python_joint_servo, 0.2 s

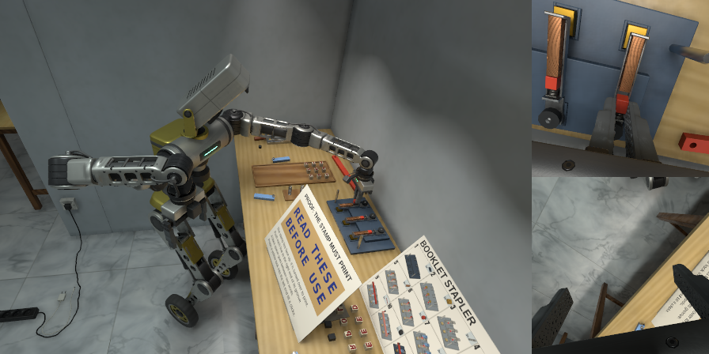R joints 3 124 20 112 130 -96 29, 317 -340 328, 0 0 -100, 0 100 0, 110. L joints 84 27 -81 30 82 -88 45, 611 347 74, 0 0 -100, -67 74 0, 12. Torso joints 368. Base. Camera 804 -753 1009, -40 67 -63, 84 54 4
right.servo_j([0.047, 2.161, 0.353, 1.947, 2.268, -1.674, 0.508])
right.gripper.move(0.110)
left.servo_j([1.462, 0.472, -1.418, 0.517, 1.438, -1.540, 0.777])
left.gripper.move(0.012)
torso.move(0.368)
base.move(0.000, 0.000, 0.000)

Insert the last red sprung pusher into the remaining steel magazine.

left.servo_j([1.458, 0.471, -1.417, 0.510, 1.437, -1.535, 0.763])
left.gripper.move(0.008)
